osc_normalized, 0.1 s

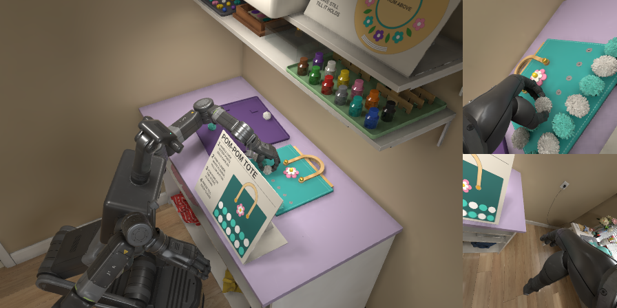R 320 -346 1043, 0 0 -100, 100 0 0, 96, tips 15 -12 123, 21 106 124, 4 106 125, -13 107 122, -28 104 102. L 563 259 849, 0 0 -100, -99 -12 0, 28, tips 15 -26 124, 24 -69 125, 6 -69 125, -10 -42 56, -22 -42 51. Base. Camera 514 -955 2060, -6 73 -68, 100 6 -3

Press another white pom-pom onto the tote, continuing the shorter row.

[-0.002, -0.002, 0.000, 0.000, 0.000, 0.000, -1.00, 0.000, 0.000, 0.000, 0.000, 0.000, 0.000, 0.000, 0.000, 0.000, 0.000, 0.000, 0.000, 0.000, 0.000, 0.000, -0.003, -0.002, -0.028, 0.000, 0.000, 0.000, 0.73, 0.000, 0.000, 0.000, 0.000, 0.000, 0.000, 0.000, 0.000, 0.000, 0.000, 0.000, 0.000, 0.000, 0.000, 0.000, 0.000, 0.000, 0.000]
